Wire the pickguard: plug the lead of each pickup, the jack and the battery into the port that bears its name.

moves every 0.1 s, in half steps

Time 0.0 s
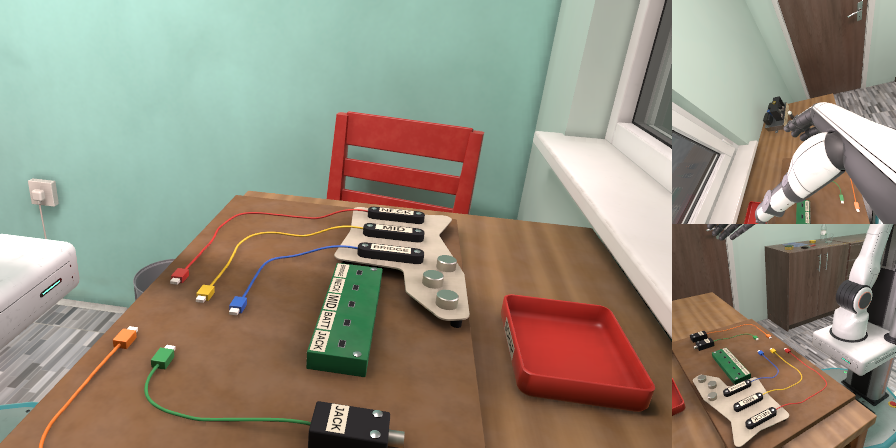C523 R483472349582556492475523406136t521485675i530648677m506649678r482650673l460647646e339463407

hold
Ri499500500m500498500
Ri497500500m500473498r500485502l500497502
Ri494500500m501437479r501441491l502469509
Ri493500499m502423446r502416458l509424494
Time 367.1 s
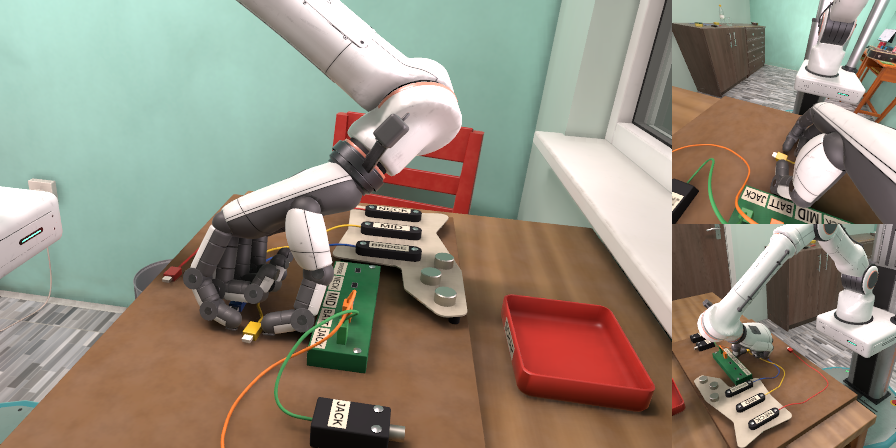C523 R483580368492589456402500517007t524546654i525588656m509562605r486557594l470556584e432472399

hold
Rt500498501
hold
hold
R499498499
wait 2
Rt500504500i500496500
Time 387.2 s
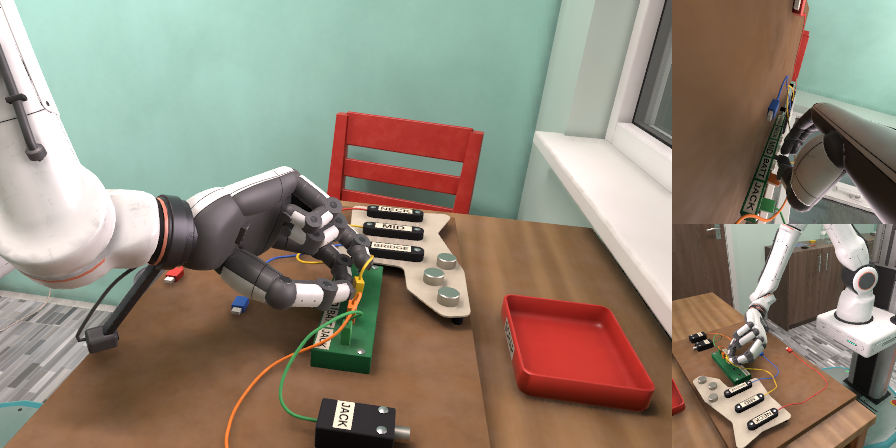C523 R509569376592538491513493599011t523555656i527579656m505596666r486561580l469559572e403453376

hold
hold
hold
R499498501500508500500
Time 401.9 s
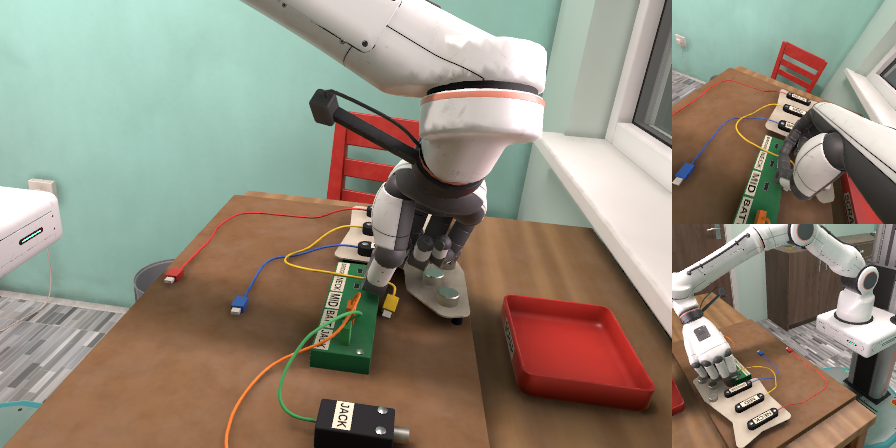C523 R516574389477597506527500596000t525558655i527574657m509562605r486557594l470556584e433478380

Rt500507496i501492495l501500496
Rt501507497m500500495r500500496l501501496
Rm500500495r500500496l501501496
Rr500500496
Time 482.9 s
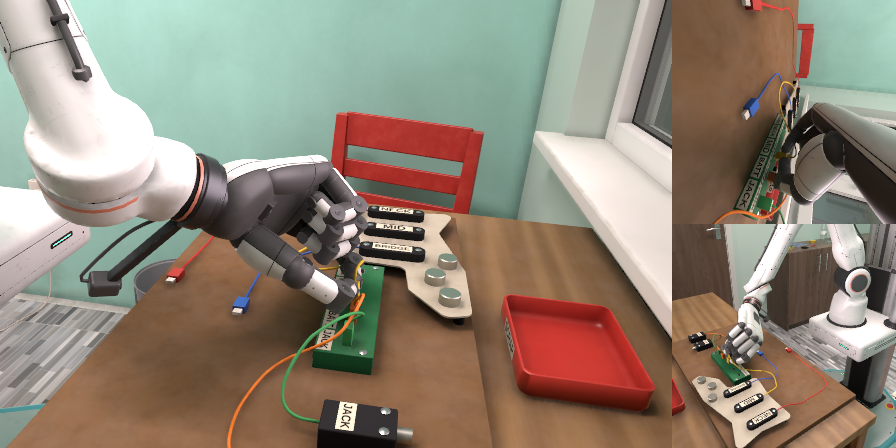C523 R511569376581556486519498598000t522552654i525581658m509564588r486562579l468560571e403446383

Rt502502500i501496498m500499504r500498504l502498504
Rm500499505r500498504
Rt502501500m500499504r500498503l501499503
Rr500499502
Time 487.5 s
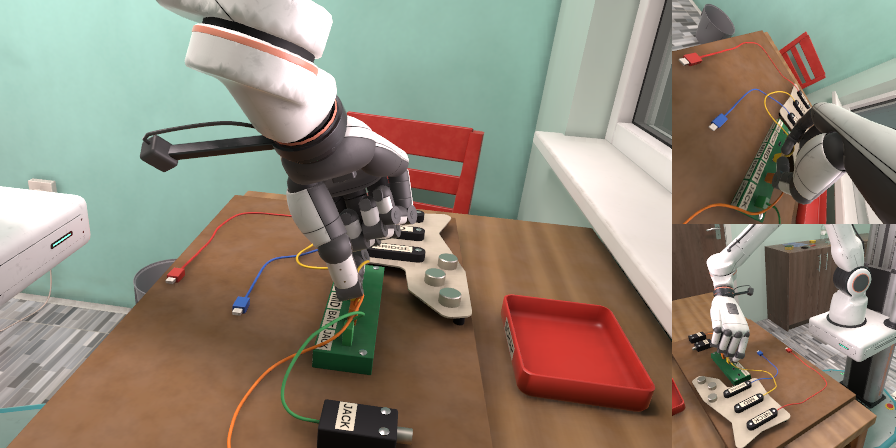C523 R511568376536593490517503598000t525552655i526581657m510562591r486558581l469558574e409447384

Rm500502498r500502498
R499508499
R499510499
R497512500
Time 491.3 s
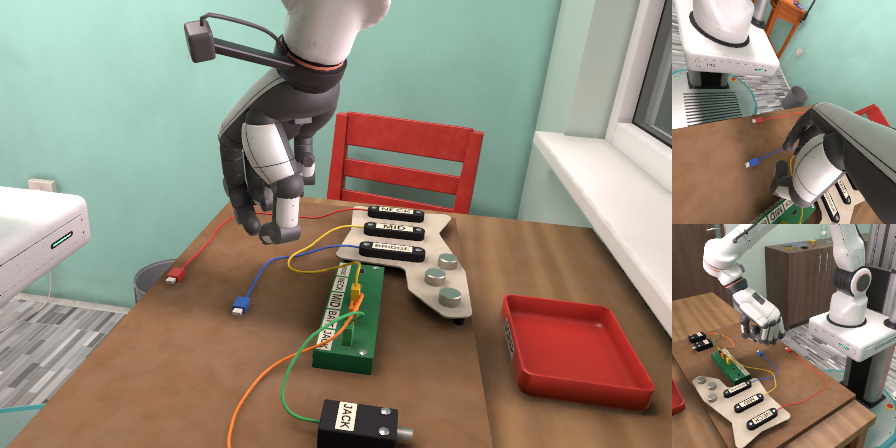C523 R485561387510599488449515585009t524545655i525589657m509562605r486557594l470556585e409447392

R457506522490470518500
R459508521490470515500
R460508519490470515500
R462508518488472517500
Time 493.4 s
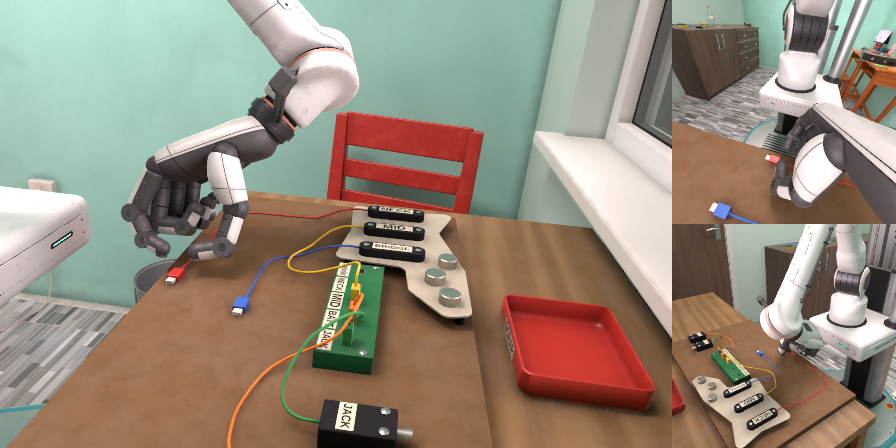C523 R458575399492589456401500517009t524545655i525589657m509562605r486557594l470556585e420452410

R500506492
R502506490
R500506492
R500506492
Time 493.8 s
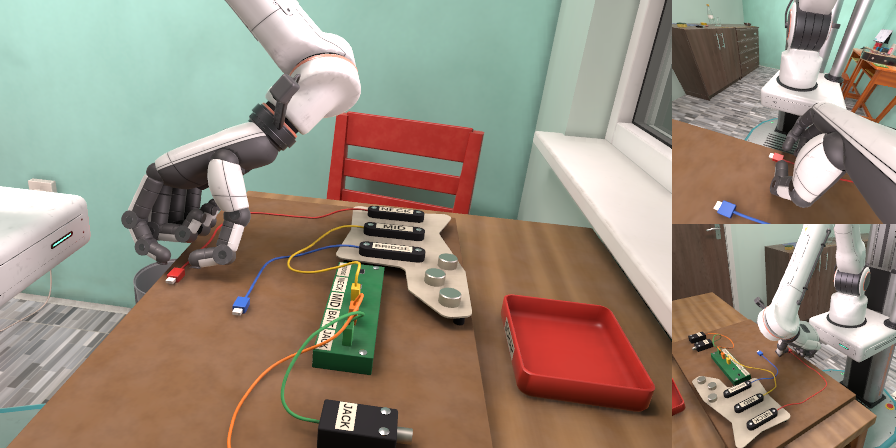C523 R458577397492589456402500517009t524545655i525589657m509562605r486557594l470556585e421453409

R500506492
R500506494
R500504497
R499504499
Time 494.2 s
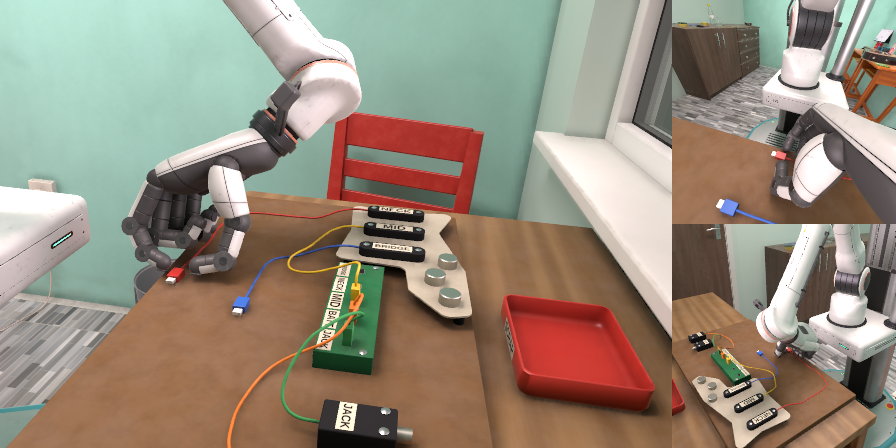C523 R459579396492589456401500517009t524545655i525589657m509562605r486557594l470556585e422453409

R499504499
R499504499
R499504499
R497504500
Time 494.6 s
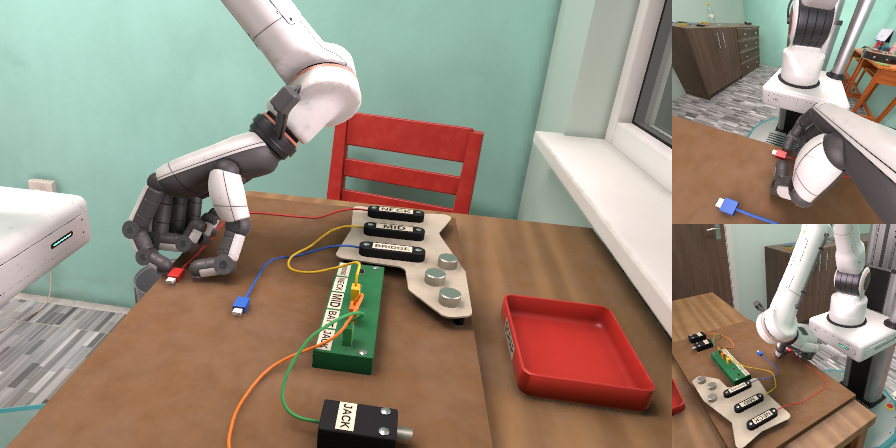C523 R459580396492589456401500517009t525545655i525589657m509562605r486557594l470556585e422454409

R497506500
R499498499
hold
hold
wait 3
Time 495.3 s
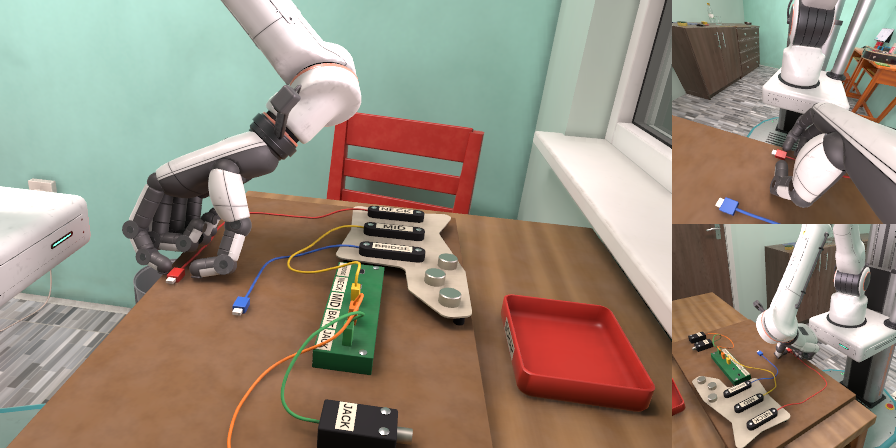C523 R459580396492589456401500517009t525545655i525589657m509562605r486557594l470556585e422454409

R496498499
R496496499
R499496499
hold
hold
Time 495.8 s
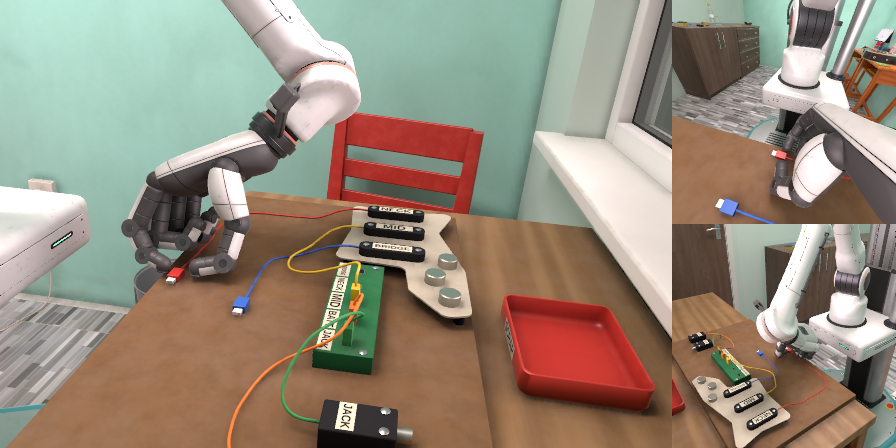C523 R458579396492589456401500517009t524545655i525589657m509562605r486557594l470556585e422454409

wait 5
R497500497t500504500i500495500
hold
R496498499t500504500i500495500
R497498500t500503500i501494500
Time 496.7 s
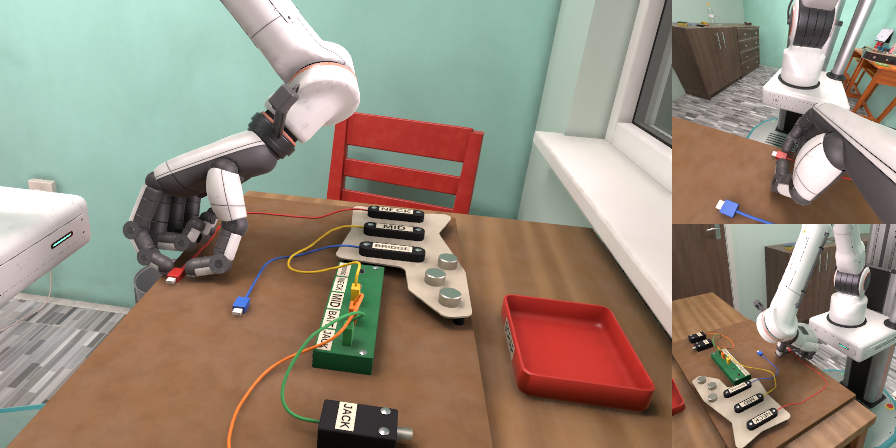C523 R458579396492589456401500517003t525548655i525585657m509562605r486557594l470556585e422453409

Rt500503500
Rt500503500i501494500
Rt500499499i500499499
Rt500502498i500496497m500500499r500500498l501500499
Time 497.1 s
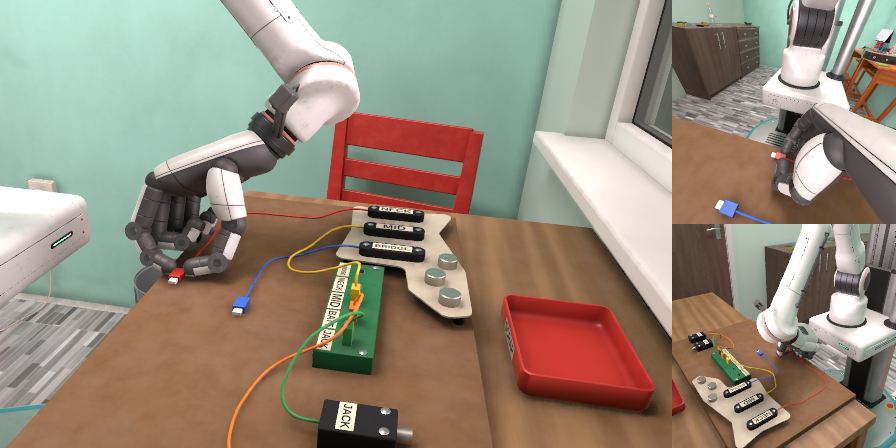C523 R458579396492589456401500517000t524549655i526581657m509562605r486557594l470556585e422453409

Rt501506497i501493496m500500495r500500496l501500496
Rt501509496i501492496r500500496
Rm500500495r500500496l501501496
Rt501510496i502492496m500500496r500500496l501501496
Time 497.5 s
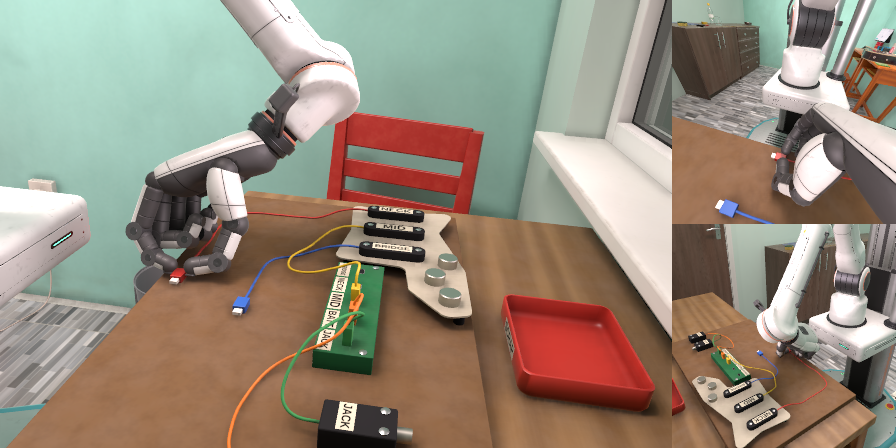C523 R458579396492589456401500517000t525550654i526579656m509562600r486557590l470556581e422453409

R496500499t501507498i501494498m500500496r500500496
Rt500504499i500496499m500500496r499501496l500501497
Rt500505498i500496498m500500496r499501496l500501497
R496500499t501506497m500500496r499501496l500501497
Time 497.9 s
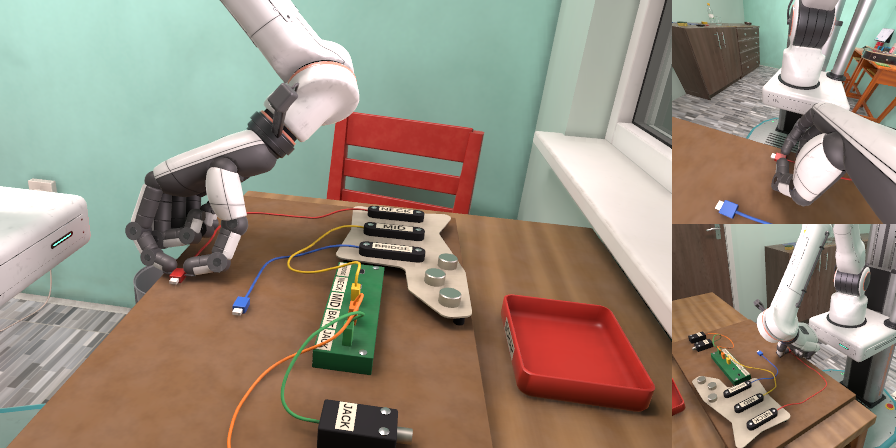C523 R458579396492589456401500517000t524550655i526579657m509562595r486558585l470558576e422453409

Rt501507497i501495497m500500496r500501496l500501497
Rt501508497i501494497m500501496l500501497
Rt501507497r500502498l500501498
Rt501508497m500502498
Rt501509496i502493496r499502499
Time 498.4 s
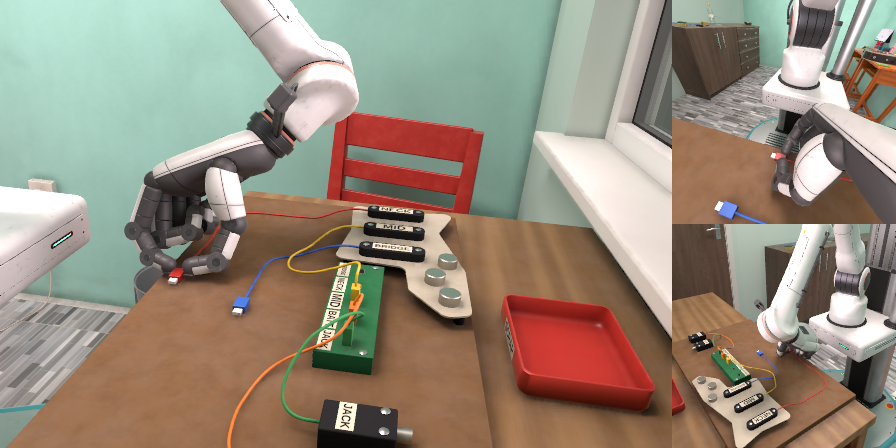C523 R458579396492589456401500517000t525550655i526579657m509563590r486559581l469559573e422453409

Rt501510496i502492496r499502499
hold
Rt500507497i500494497r500501499
hold
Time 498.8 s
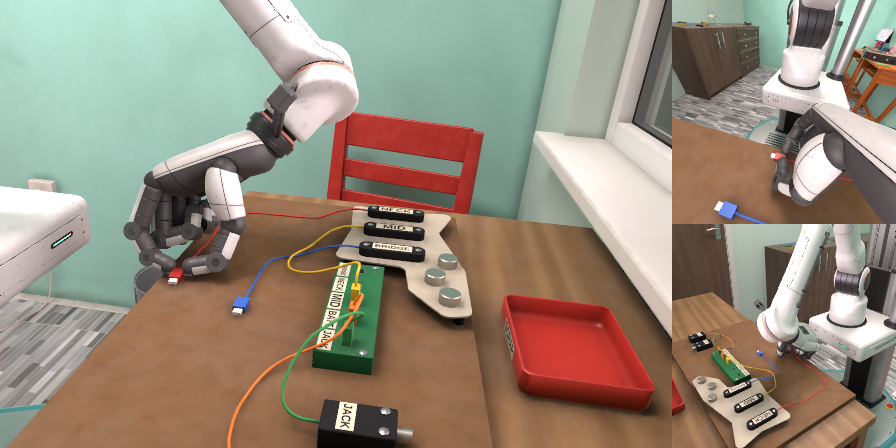C523 R458579396492589456401500517000t525550655i526579657m509564589r485561580l469559572e422453409

R499494499501502499500t501509496i501492496
R501484499507504499500
R506476497514510497500t501507497i501494497
R509478494521516493500t501506497i501495497
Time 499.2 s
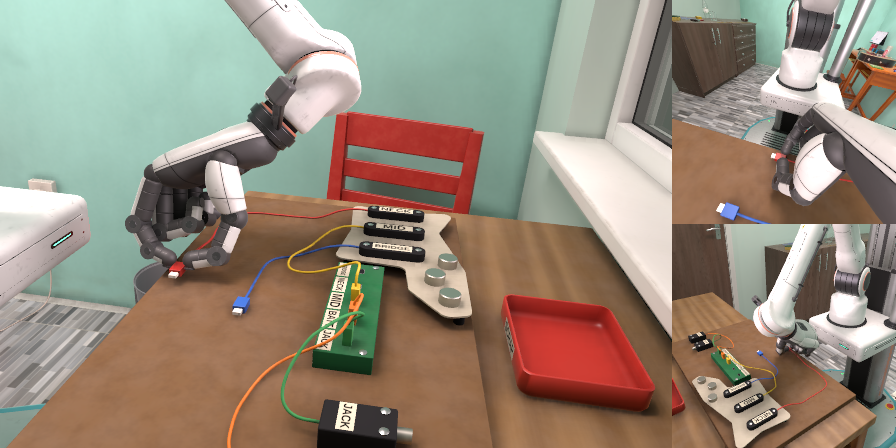C523 R458576396492592461402500521000t524550655i526579657m509564589r486561580l469559572e419452407

R510480496526520489500t501505498i501496498
R510480496528522489500
R514480495527522488500t501504498
R516480493526520486500t501505498
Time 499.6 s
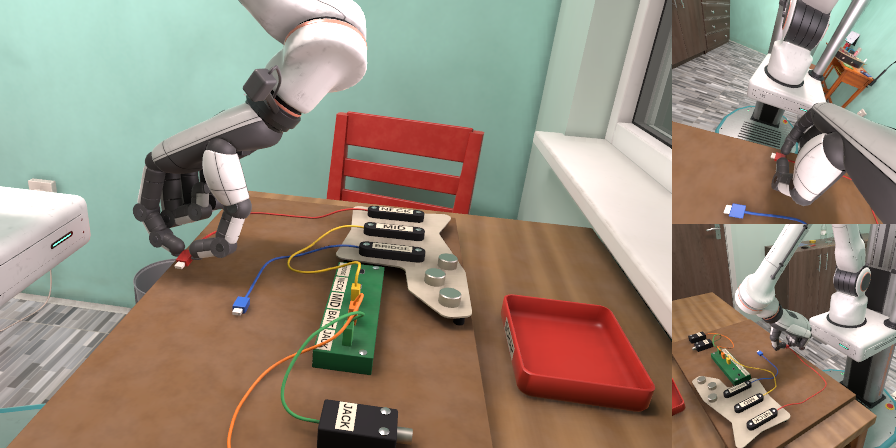C523 R462572396496598481407503536000t525550655i526579657m509564589r486561580l469559572e413448400

R517480495527520485500t501506497i501495497
R520482495527522485500t501507497i501494497
R521484493524522485500i501493497
R521484493523520483500t501509496
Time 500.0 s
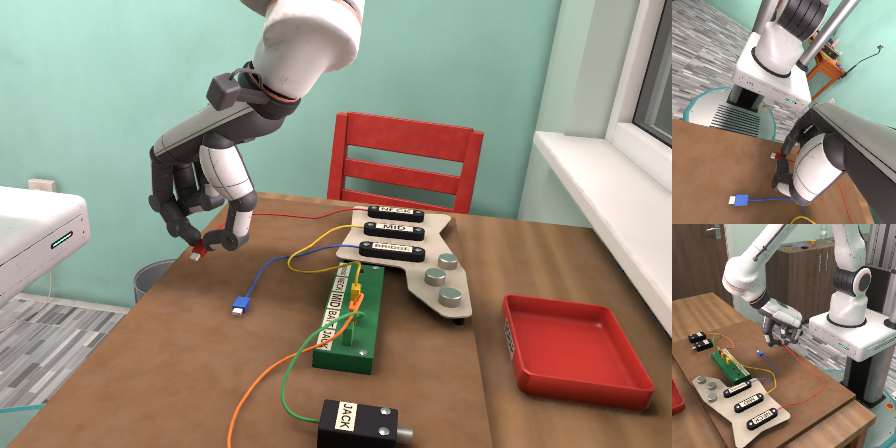C523 R467568395506600501415504552000t525550655i526579657m509564589r486561580l469559572e408446395

R521484493523520480500i501492496
R524484493523522480500
R527484493521522479500
R527486493520522480500
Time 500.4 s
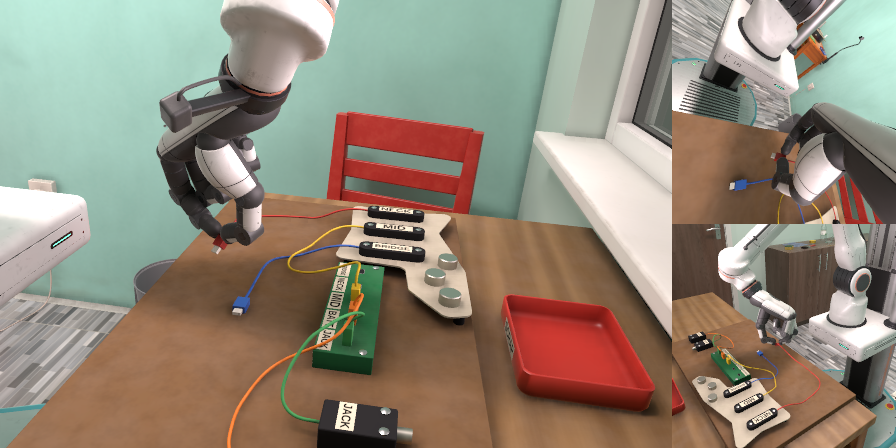C523 R474564395522596516425506566000t525550655i526579657m509564589r486561580l469559572e403444391

R527486493519524479500
R527488493517524478500
R527488493517522478500
R530490493517524478500
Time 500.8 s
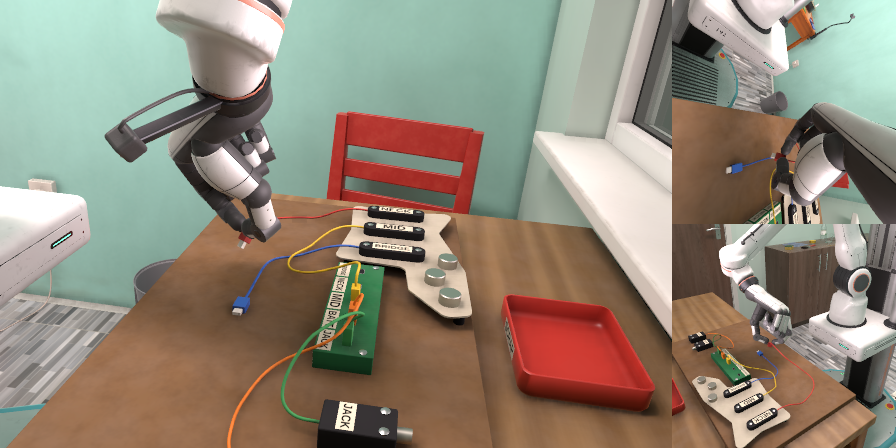C523 R481561393540589523439507579000t525550655i526579657m509564589r486561580l469559572e399443389

R530490493514524478500
R527492493514524478500
R527492493514524478500
R530492493513526476500
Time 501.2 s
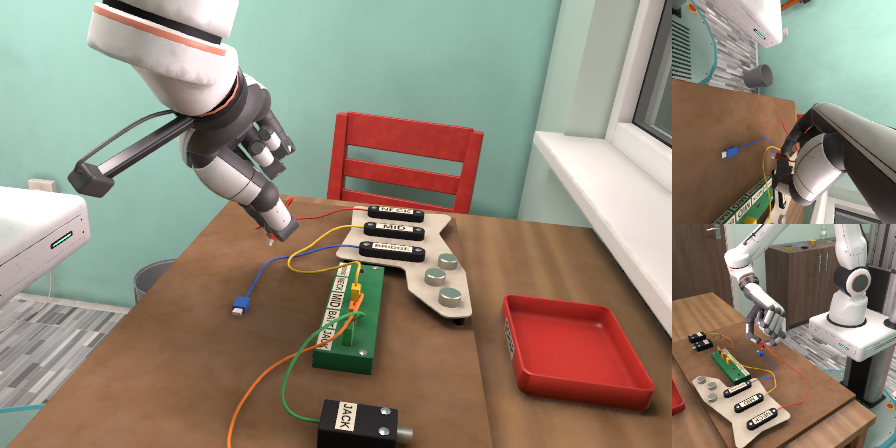C523 R489559391558578523456506590000t525550655i526579657m509564589r486561580l469559572e396442388

R530494493512526475500
R528496495510526476500
R527496496510526479500
R527496496509528477500
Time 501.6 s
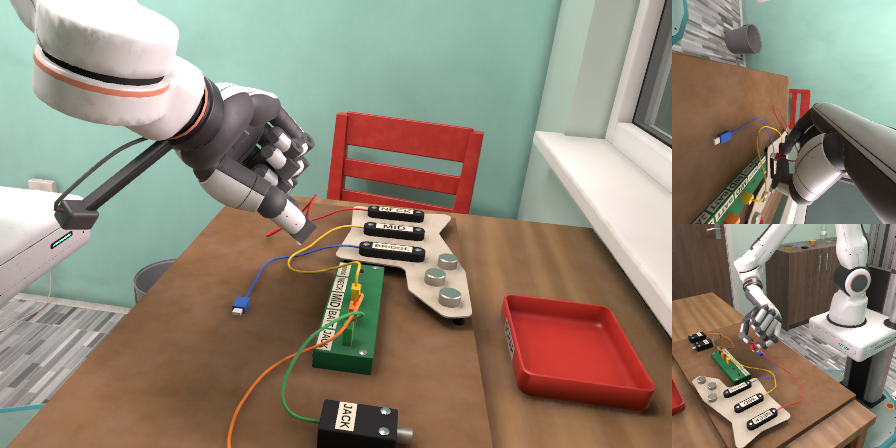C523 R497557389575565516476504597000t525550655i526579657m509564589r486561580l469559572e393442388

R528500495509528477500
R527502496509528477500
R525502497506530477500
R524504496505530479500
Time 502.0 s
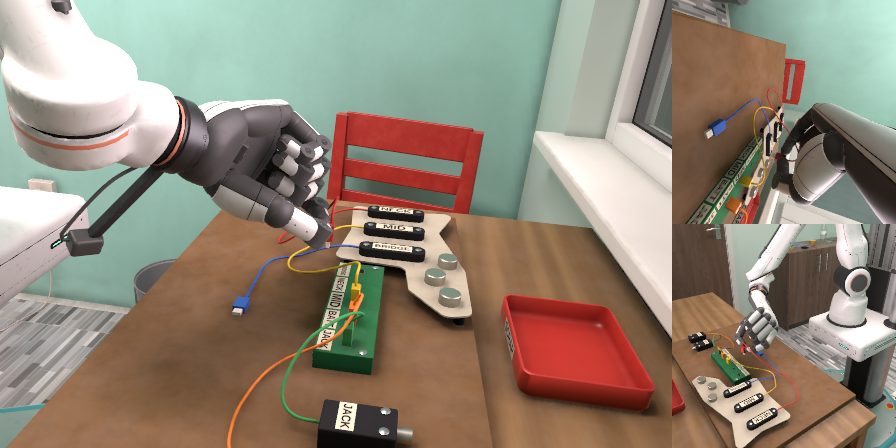C523 R504557387586551501499500600000t525550655i526579657m509564589r486561580l469559572e393442389

R523508495504526482500
R527514493503520486500
R526522495502512490500
R520528497
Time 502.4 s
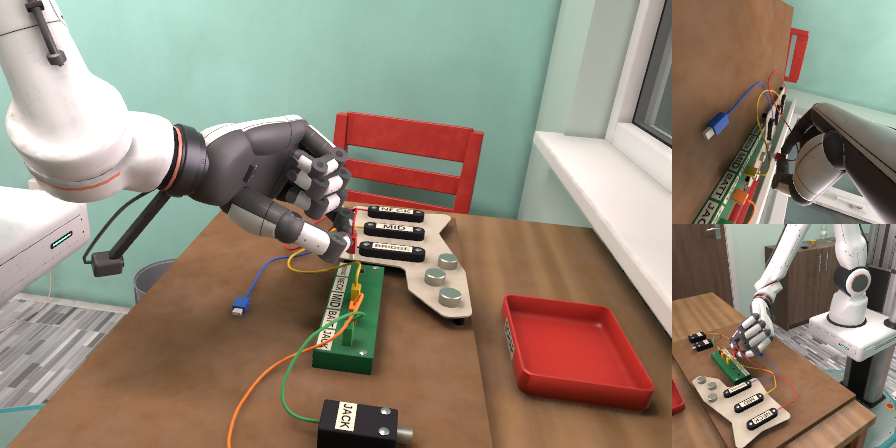C523 R510560385590542488514497599000t525550655i526579657m509564589r486561580l469559572e398443387

R513528499
R506524500500500500500t501507497i501494497
R499516501t501504498i501496498
hold
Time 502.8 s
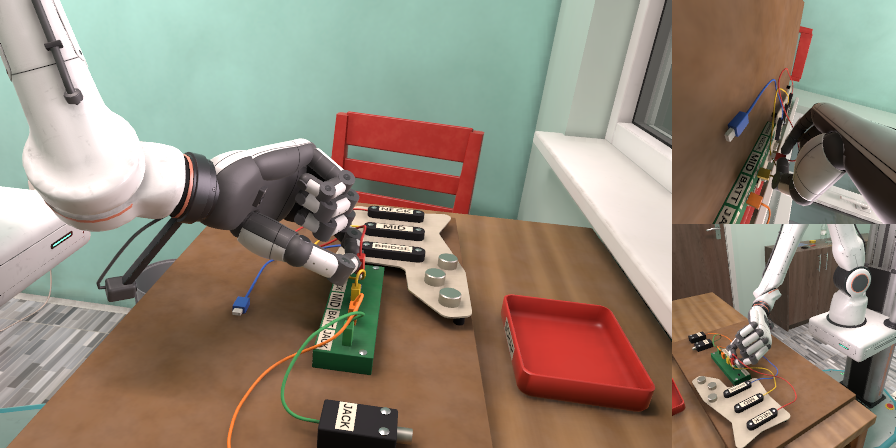C523 R512565385590542488515497599000t525550655i526579657m509564589r486561580l469559572e404446384

R497500500m500500501
Rr500500501
hold
Rt500505498
R496498501500498497500r500500499
R493498501m500500499
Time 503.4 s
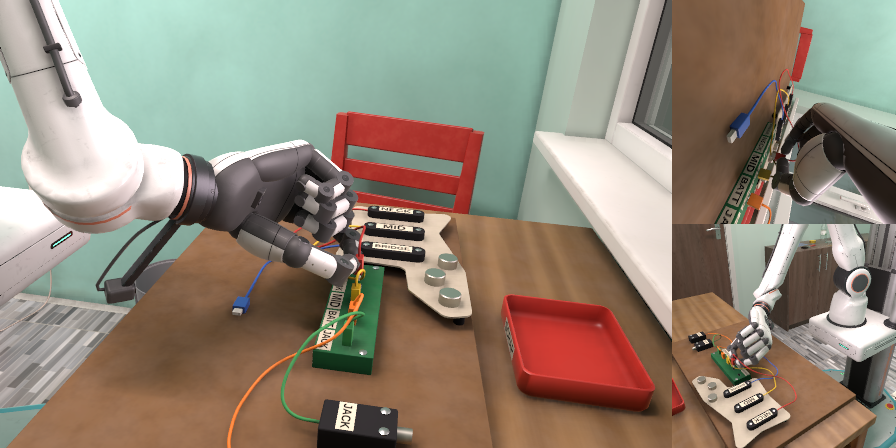C523 R511565385590542488514497599000t525550655i526579657m509564590r486561580l469559572e404446384

R492500500500498497500
R493502501500498494500
R496504501
R499506501500498497500
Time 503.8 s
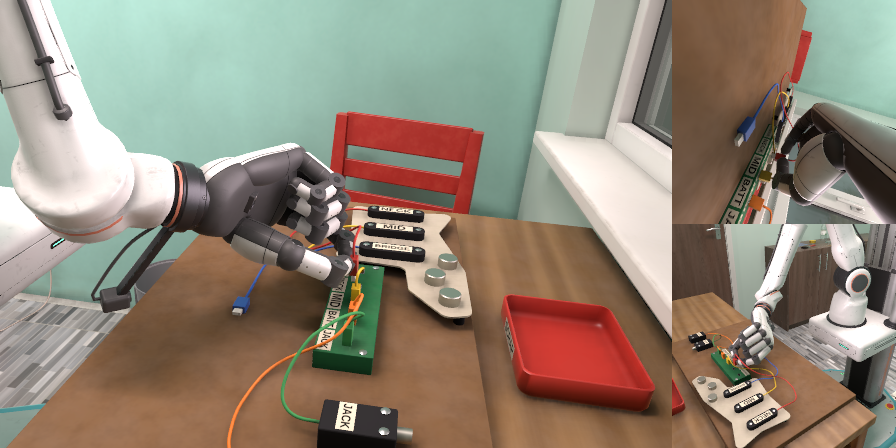C523 R510566385592539489513497599000t524550655i526580657m509564589r486561580l469559572e405446383

R500504500499496496500
R500504500
R503502500
R504500501
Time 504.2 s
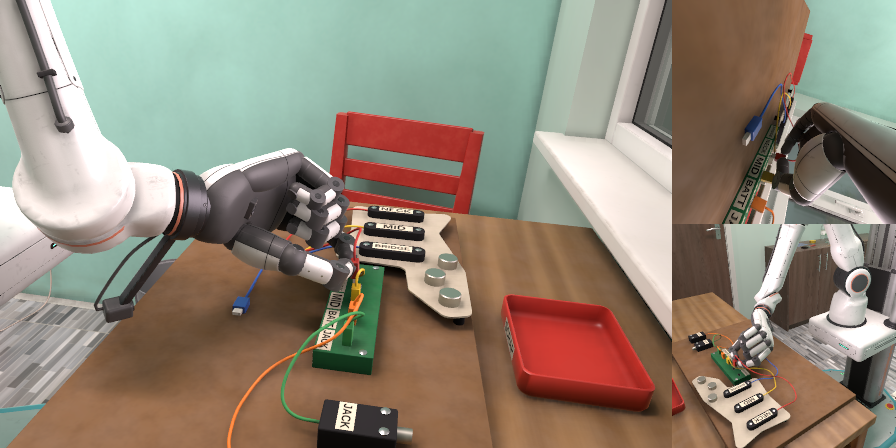C523 R511567385592537491511497599000t524550655i526580657m509564589r486561580l469559572e407447381

hold
hold
hold
R501498501
R506498506
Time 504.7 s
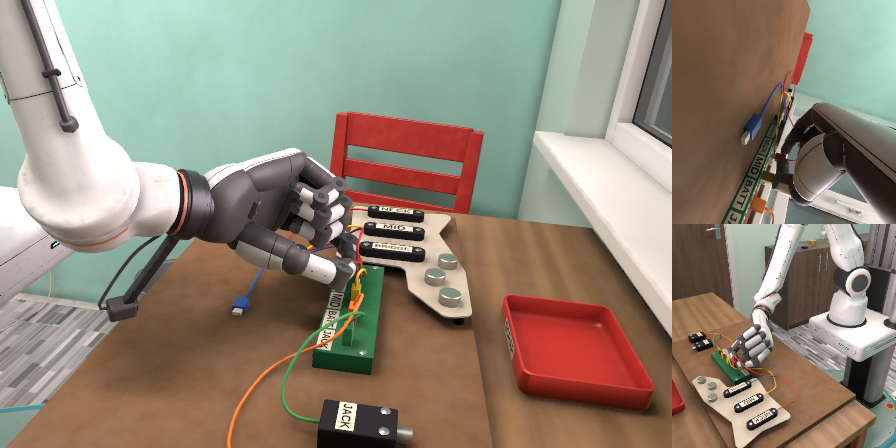C523 R511567386592537491511497599000t524550655i526580657m509564589r486561580l469559572e407448381

R510498507
R510498507500498500500
R508498506
R507498504i501494497r499501499
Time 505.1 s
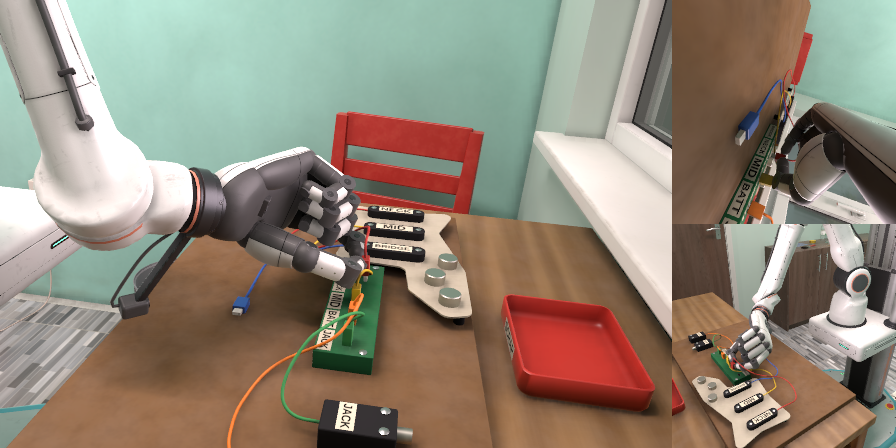C523 R514567387592537491510497599000t524550655i526579657m509564589r486561580l469559572e409448382

hold
R500498500500498500500
R493498496
R489498491
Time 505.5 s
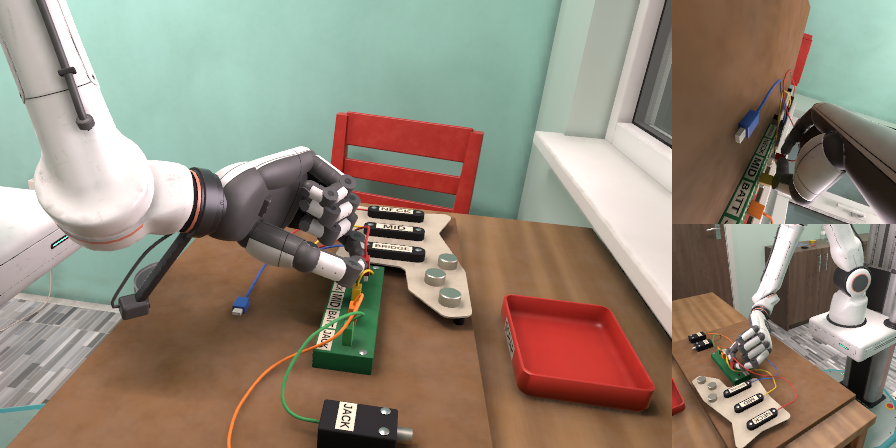C523 R513567387592537492510497600000t524550655i526579657m509564589r485561579l469559572e409448382

R487498490
R490500493
R494500497
hold
R497498500
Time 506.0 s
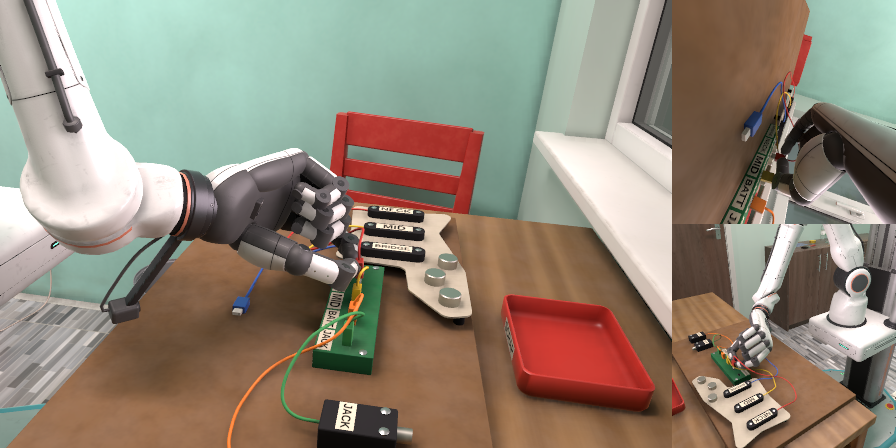C523 R512567386592537492509497600000t524550655i526579657m509564589r485561579l469559572e408448381

hold
hold
hold
R500500500t501507497i501493497
R501502499t501508497
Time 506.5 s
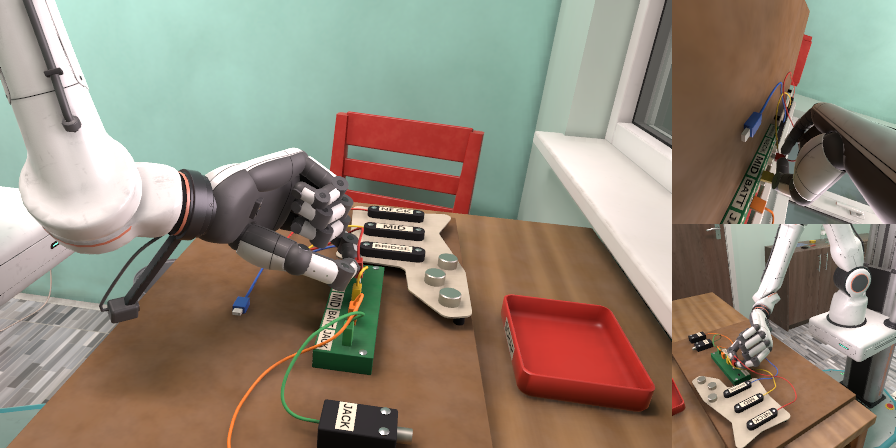C523 R511567386592537492510497599000t524550655i526579657m509564589r485561579l469559572e408448381

R501504499i501493496
R499502499
R497502500
hold
